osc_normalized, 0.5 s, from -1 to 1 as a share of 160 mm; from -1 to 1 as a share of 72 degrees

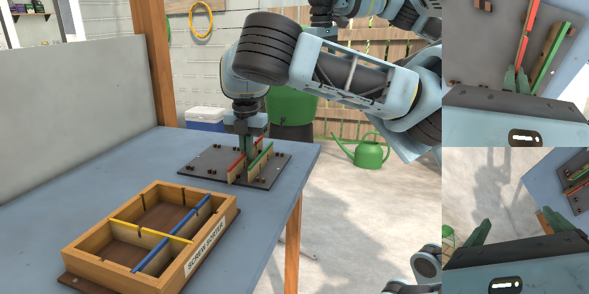R 504 15 1039, 0 0 -100, 0 100 0, 110. L 499 339 840, 0 -1 -100, -90 -43 0, 5. Base. Camera -111 894 1207, 73 -56 -38, -62 -78 -6

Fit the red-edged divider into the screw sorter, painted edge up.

[0.000, 0.000, 0.000, 0.000, 0.000, 0.000, -1.00, -0.010, 0.038, 0.311, 0.000, 0.000, 0.000, 1.00, 0.000, 0.000, 0.000]
